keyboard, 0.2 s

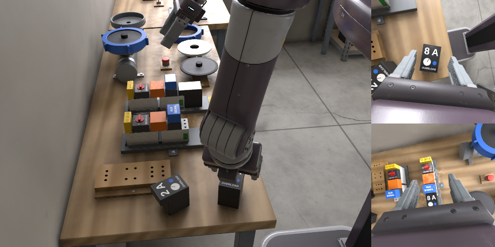R -60 376 851, -58 81 -6, -9 1 100, 65. L 87 496 480, 16 85 50, 95 0 -30, 70. Base. Camera 590, -2 62 78, 100 3 0

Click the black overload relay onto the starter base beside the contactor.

L> d2 f18 w14
